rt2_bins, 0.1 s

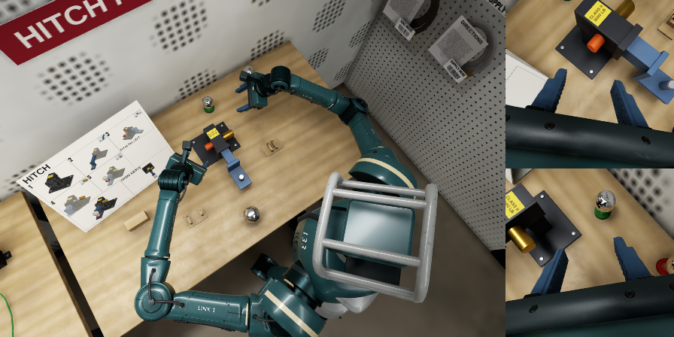R 586 -218 158, 53 33 -78, 69 -70 17, 62. L 544 52 166, 26 -54 -80, -96 -24 -15, 59. Base. Camera 174 214 1179, 20 -25 -95, -76 -65 1

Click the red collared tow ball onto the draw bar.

0 135 114 128 131 129 114 103 122 136 133 127 132 140 106 128 128 128
